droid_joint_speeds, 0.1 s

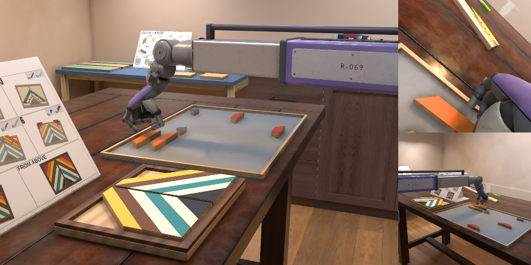R joints 16 89 219 6 -65 -16, 791 -182 37, -21 0 -98, 98 -3 -21, 22, tips 16 20 106, 16 77 105, 6 36 87, -9 31 78, -18 32 70. Torso joints 680. Base. Camera 227 983 392, 32 -91 -27, -94 -33 1

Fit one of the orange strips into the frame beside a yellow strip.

[0.00, -0.06, 0.002, 0.01, 0.06, -0.01, 0.81, 0.005, 0.020, -0.010, 0.005, -0.024, 0.001, 0.000, 0.000, 0.000, 0.000, 0.000, 0.000, 0.000, 0.000, 0.000, 0.000, 0.000, 0.000, 0.00]
